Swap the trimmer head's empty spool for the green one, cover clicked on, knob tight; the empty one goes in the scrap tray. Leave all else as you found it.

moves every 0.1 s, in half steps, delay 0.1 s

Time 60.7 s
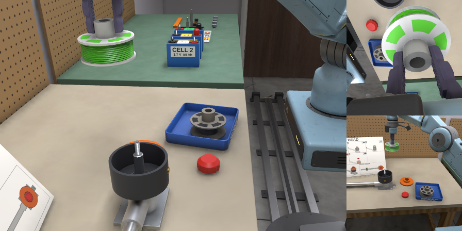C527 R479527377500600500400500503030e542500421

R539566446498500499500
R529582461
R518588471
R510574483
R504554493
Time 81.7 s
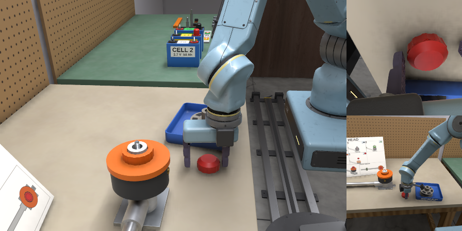C527 R523600392500600500400500503065e554484430

hold
hold
R500498500502500501460
R500500500502500501460
R500500500500500500460
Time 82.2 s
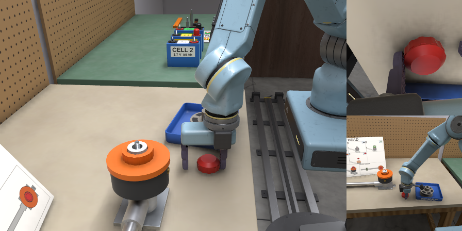C527 R522601392500600500400500503062e553485430

R500500500500500500460
R500500500500500500490
R501500498500500500490
R500500500500500500490
hold
hold
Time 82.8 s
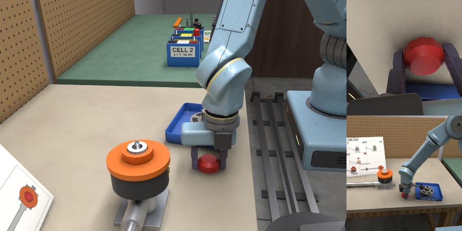C527 R522601392500600500400500503045e553485430

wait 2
R500488500500498500500
R498472499500492500500
R493448496500480500500
R484430491500466500500
R469420483500450500500
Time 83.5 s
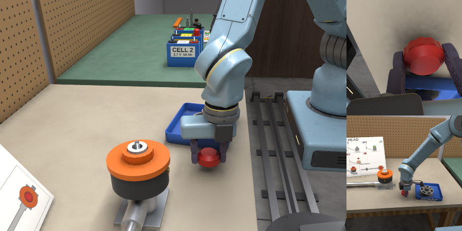C527 R521594391500600500400500495045e555482433

R455420475500436500500
R444426469500428500500
R435432464500424500500
R430442461500422500500
R428450460500420500500
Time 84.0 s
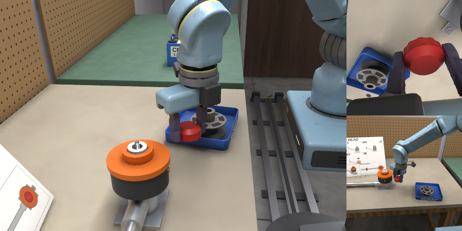C527 R508574384500600500420500440045e553482439

R428460460499422502500
R430468461499426502500
R439480466500434500500
R449490472500444500500
R465500481499462502500
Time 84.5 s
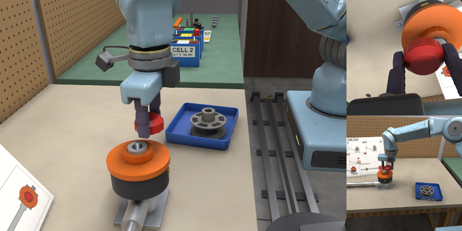C527 R489563373500600500479500402045e541494433

R479506488499478502500
R490506494500488500500
hold
hold
hold
